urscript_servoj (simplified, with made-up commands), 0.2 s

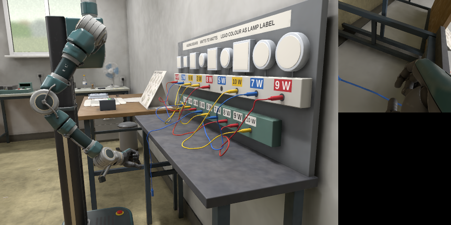R joints -37 13 -3 81 129 -42 144, 246 -133 626, 91 1 -41, -2 100 -1, 11, tips 17 29 106, 18 65 108, 6 44 74, -10 40 66, -22 39 60. Torso joints 745. Base. Camera 124 -1269 1085, 22 96 -18, 97 -23 -3
servoj([-0.6524, 0.2185, -0.0484, 1.4054, 2.2532, -0.7400, 2.5205])
rq_move(227)
set_thumb([0.017, 0.029, 0.106])
set_index([0.018, 0.065, 0.108])
set_middle([0.006, 0.044, 0.074])
set_ring([-0.010, 0.040, 0.066])
set_little([-0.022, 0.039, 0.060])
set_torso([0.745])
set_base([0.000, 0.000, 0.0000])

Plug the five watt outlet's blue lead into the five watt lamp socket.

servoj([-0.6602, 0.2235, -0.0496, 1.4198, 2.2538, -0.7344, 2.5266])
rq_move(228)
set_ring([-0.010, 0.040, 0.067])
set_torso([0.719])
set_base([0.000, 0.000, 0.0002])
